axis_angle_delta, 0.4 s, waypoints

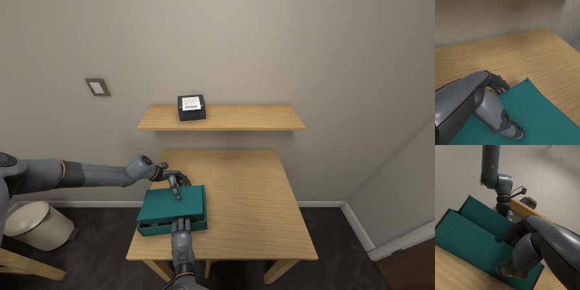R 379 149 851, 71 20 -68, 68 6 73, 48, tips 17 14 123, 27 80 124, 6 77 124, -16 80 121. L 541 155 880, -43 -51 -74, -90 18 40, 84, tips 18 3 124, 28 -97 125, 6 -97 125, -17 -95 121. Base. Head 0 42. Camera 133 0 1521, 74 0 -67, 0 -100 0

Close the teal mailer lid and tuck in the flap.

right position: -0.6 0.0 0.2; rotation: 0.43 0.25 -0.87 0.1; gripper: 5.2; thumb: 0.0 0.0 0.0; index: 0.0 0.0 0.0; middle: 0.0 0.9 0.1; ring: 0.0 0.0 0.0
left position: -0.4 0.0 -0.3; rotation: -0.17 -0.07 -0.98 0.3; gripper: 8.1; thumb: -0.4 0.0 -0.1; index: 0.0 0.2 0.0; middle: 0.0 0.5 0.0; ring: 0.0 -0.1 0.0
head: -0.1 0.0
